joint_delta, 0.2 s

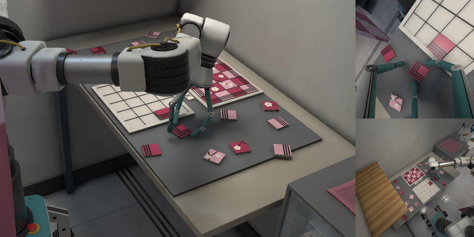R joints 112 35 -106 101 112 -96 41, 542 -168 29, -34 -15 -93, 85 36 -37, 70, tips 0 -40 200, 39 20 199, -36 20 199. Torso joints 215. Base. Camera 87 -1283 922, 30 76 -58, 94 -33 6

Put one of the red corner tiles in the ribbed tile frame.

R498500498500497501500480t500507500i489495500m510495500 B500500500
